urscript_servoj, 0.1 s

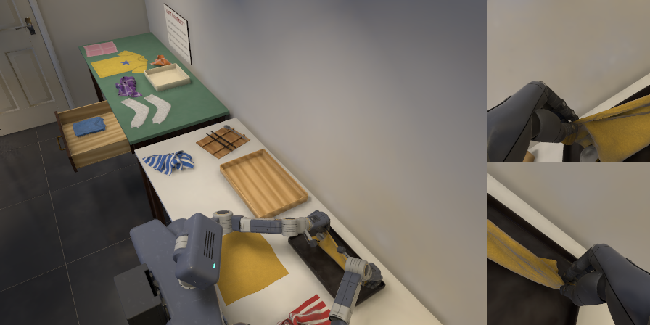R joints 19 73 -67 56 43 -67 34, 702 -129 857, 0 0 -100, 100 1 0, 0, tips 14 40 125, 22 51 126, 4 50 126, -13 47 122, -27 49 109. L joints 28 62 -69 82 8 -58 55, 701 121 916, 50 0 -87, -87 -1 -50, 0, tips 14 -38 125, 22 -50 126, 3 -49 126, -13 -47 122, -28 -49 109. Torso joints 485. Base. Camera -98 -537 2159, 37 65 -66, 87 -49 0
servoj([0.3231, 1.2785, -1.1637, 0.9799, 0.7526, -1.1725, 0.5942]) # right
rq_move(255) # right
set_thumb([0.014, 0.040, 0.125]) # right
set_index([0.022, 0.051, 0.126]) # right
set_middle([0.004, 0.050, 0.126]) # right
set_ring([-0.013, 0.047, 0.122]) # right
set_little([-0.027, 0.049, 0.109]) # right
servoj([0.4848, 1.0829, -1.2061, 1.4237, 0.1359, -1.0061, 0.9518]) # left
rq_move(255) # left
set_thumb([0.014, -0.038, 0.125]) # left
set_index([0.022, -0.050, 0.126]) # left
set_middle([0.003, -0.049, 0.126]) # left
set_ring([-0.013, -0.047, 0.122]) # left
set_little([-0.028, -0.049, 0.109]) # left
set_torso([0.485])
set_base([0.000, 0.000, 0.0000])

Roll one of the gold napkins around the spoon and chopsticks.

servoj([0.3238, 1.2781, -1.1636, 0.9799, 0.7524, -1.1724, 0.5933]) # right
set_thumb([0.020, 0.076, 0.106]) # right
set_index([0.019, 0.029, 0.115]) # right
set_middle([0.005, 0.040, 0.120]) # right
set_ring([-0.013, 0.048, 0.122]) # right
set_thumb([0.016, -0.061, 0.117]) # left
set_index([0.019, -0.038, 0.121]) # left
set_middle([0.004, -0.043, 0.123]) # left
set_little([-0.028, -0.048, 0.109]) # left
set_base([0.000, 0.000, -0.0002])
